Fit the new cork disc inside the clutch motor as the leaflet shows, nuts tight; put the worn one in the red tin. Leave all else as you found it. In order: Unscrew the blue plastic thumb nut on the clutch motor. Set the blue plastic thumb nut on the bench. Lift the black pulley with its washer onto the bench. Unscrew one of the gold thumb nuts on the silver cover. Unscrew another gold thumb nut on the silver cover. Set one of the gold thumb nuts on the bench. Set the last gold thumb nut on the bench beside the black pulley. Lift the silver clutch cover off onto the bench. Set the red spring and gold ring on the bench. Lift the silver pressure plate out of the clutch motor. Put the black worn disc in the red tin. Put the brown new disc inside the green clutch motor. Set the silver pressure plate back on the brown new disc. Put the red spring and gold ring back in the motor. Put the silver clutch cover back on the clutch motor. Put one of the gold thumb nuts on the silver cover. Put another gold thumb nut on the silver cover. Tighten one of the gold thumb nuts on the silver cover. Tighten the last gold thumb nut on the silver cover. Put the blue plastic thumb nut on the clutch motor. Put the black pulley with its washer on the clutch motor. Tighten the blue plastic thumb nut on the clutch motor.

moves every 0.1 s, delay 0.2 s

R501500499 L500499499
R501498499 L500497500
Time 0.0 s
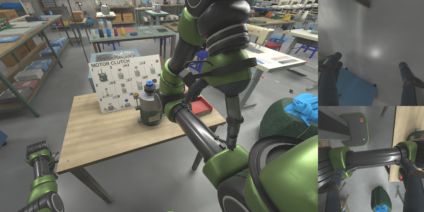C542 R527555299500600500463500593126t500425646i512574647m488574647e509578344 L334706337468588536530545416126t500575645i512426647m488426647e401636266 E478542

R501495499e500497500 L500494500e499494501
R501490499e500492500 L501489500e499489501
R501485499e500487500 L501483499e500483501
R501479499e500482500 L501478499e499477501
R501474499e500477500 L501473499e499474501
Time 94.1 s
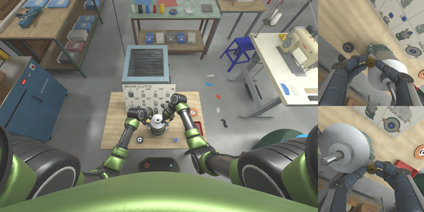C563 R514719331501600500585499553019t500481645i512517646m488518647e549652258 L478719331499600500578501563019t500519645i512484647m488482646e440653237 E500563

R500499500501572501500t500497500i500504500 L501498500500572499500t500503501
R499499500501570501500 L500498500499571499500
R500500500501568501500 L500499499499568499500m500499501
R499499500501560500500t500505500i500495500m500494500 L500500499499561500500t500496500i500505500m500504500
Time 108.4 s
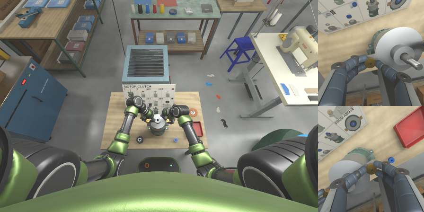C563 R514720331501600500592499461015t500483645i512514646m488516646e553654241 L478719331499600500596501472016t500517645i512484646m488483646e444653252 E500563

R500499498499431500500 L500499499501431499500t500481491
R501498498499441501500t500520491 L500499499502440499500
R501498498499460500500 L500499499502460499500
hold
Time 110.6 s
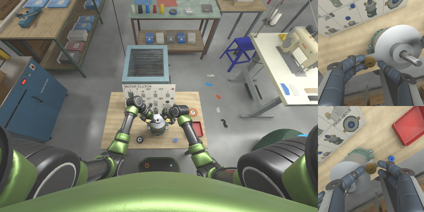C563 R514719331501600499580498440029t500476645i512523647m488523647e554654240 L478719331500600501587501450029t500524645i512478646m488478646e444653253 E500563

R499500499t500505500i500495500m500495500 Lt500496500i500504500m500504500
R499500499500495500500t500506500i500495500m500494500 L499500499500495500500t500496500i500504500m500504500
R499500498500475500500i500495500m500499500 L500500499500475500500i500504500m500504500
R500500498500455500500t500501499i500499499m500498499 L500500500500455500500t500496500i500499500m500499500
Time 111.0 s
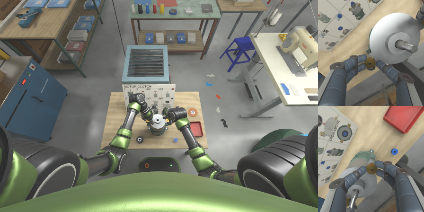C563 R514719331500600500563500422018t500482646i512517647m488518647e555653237 L478719330500600500572500430020t500519645i512483646m488482646e446652259 E500563

R500500498500439500500t500509496i500493497m500492497 L500500500500439500500t500497499i500502499m500503499
R500500498500432500500t500517492i500488495m500486495 L500500499500432500500t500489496i500508497m500509497
R499499499500428501500t500522489i500485494m500484493 L500500499501428500500t500482492i500514495m500515495
R500499498499428501500m500485494 L500499499501428500500t500481490i500515494m500515494
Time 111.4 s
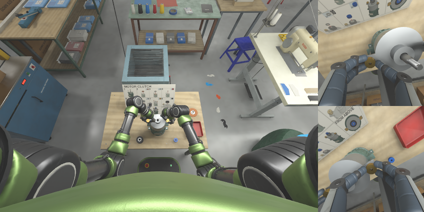C563 R514719331501600500592499462015t500483645i512514646m488515647e553654240 L478719331499600500596501473016t500517645i512484646m488483646e444653253 E500563

R500499498499430501500 L500499499502430499500t500480491
R501498498499434500500t500518492i500487495m500487495 L500499499502434499500t500483492i500513495m500513495
R501498498499450500500t500508497i500494498m500494498 L500499499502450499500t500492497i500506498m500506498
Rt500499500i500501500m500501500 Lt500501500i500499500m500499500
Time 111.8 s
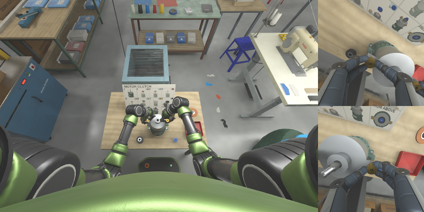C563 R514719330500600501591499540013t500484644i512514646m488515646e550653252 L478719331499600499586502551013t500516644i512486645m488486646e441654241 E500563

R500498499499504500500t500498500i500502500m500502500 L500498499501504500500t500502500i500498500m500498500
R500498500500533500500t500497500i500503500m500502500 L501498498500532500500t500503500i500497500m500497500
R500498500500554500500t500497500i500503500m500503500 L501498498500554500500t500503500i500496500m500496500
R501498499500565500500t500495500i500506500m500505500 L501498499500565500500t500504500i500495500m500494500
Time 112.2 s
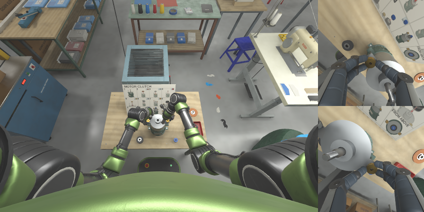C563 R514719330500600500578500563018t500482645i512516646m488517647e549652259 L478719331499600500570501571018t500519645i512484646m488484646e440653236 E500563

R500498499500570500500t500495500 L501497499500570499500t500505501i500495501
R500499500501572500500t500497500 L501498500500572499500t500503501
R499499500501570500500t500499501 L501499499500571499500
R500500500502567501500 L500499499500568499500
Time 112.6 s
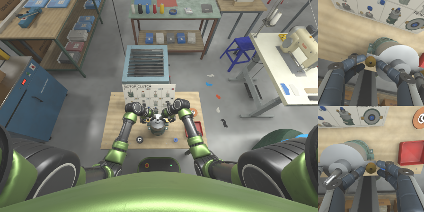C563 R514719331501600499600499495028t500477645i512521646m488522647e551653249 L478719331499600500600501508028t500524645i512479646m488478646e442654244 E500563

R499500500502558501500t500504501i500496501m500494500 L500499499499559500500t500495500i500505500m500504501
R499500500502539501500t500505500i500496500 L500500499499539500500
R499500500t500506500i500495500 Lt500495500i500505500m500504500
Rt500506500i500494500m500494500 Lt500495500i500505500m500506500
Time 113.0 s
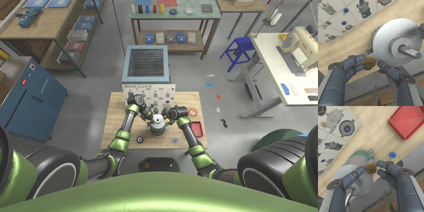C563 R514719331501600499571499429025t500478646i512521647m488520647e554653239 L478719331500600501578501438026t500522646i512480647m488479647e445653256 E500563

R500500499500494500500t500506500m500499500 L500500499500495500500t500495500i500505500m500506500
R500500498500475500500t500501500i500495500 L500500499500475500500t500495500i500501500m500502500
R500500498500455500500t500505498i500497499m500495498 L500500500500455500500t500495498i500504498m500504498
R500500498500440500500t500513494i500491496m500488496 L500500500500439500500t500487494i500510496m500510496
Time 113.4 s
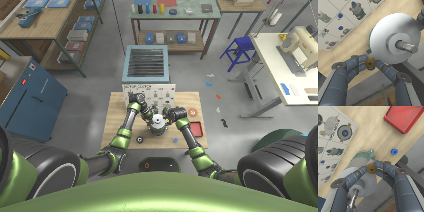C563 R514719331500600500566500425017t500483646i512516647m488517647e555653237 L478719331500600501574501433017t500517646i512484647m488483647e446652259 E500563

R499500498500432500500t500521490i500486494m500483494 L500500500500432500500t500480490i500516493m500516493
R499499498500428501500t500523489i500486494m500483494 L500499500501428500500t500480490i500516494m500516494
R500499498499427501500 L499499500501428499500m500515494
R501499498499430501500i500486494 L499499499502430499500
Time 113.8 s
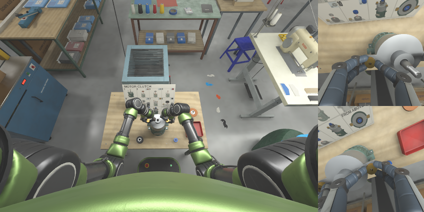C563 R514719331501600500598499481013t500484645i512513646m488515646e553654243 L478719331499600500600501492013t500515645i512485646m488485646e444653250 E500563

R501498498499434500500t500521490m500484493 L499499499502433499500
R501498498499450500500 L500499499502449499500
R501498498499470500500 L500499499502470499500
hold
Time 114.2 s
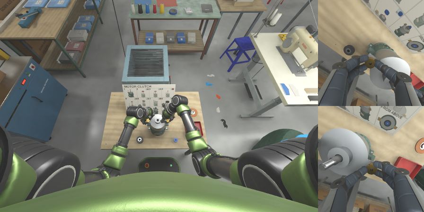C563 R514719330500600501583499556013t500484645i512513646m488515647e550653255 L478719331499600499576501565013t500516645i512486646m488486646e441653239 E500563

Rt500518493i500489496m500487495
Rt500516494i500490497m500489496
Ri500490496
R500499499t500511496i500493497m500492497 L501499499500500500500t500487495i500509497m500509497
